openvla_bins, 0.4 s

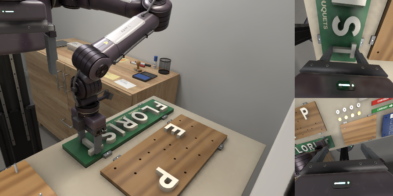R -234 -46 383, -9 88 46, -76 24 -61, 110. L -186 148 684, -8 88 46, 77 35 -53, 69. Base. Camera 479, 9 -88 -46

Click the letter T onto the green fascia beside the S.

128 128 128 128 128 128 255 127 134 131 128 128 128 127 128 128 128
